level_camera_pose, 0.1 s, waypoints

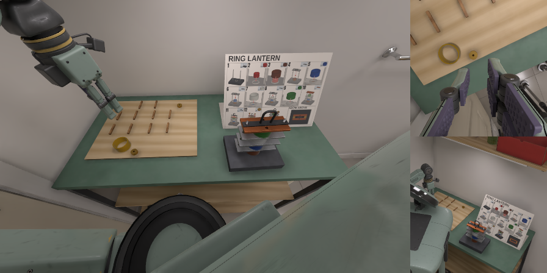R -263 244 290, 5 100 7, 91 -1 -41, 22. Base. Head -27 52. Camera 482, 0 79 62, 100 0 0
R434561323505600507591499459022 B500500500 E500500

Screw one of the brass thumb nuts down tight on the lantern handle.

R430589321500600501599500486022 E502499
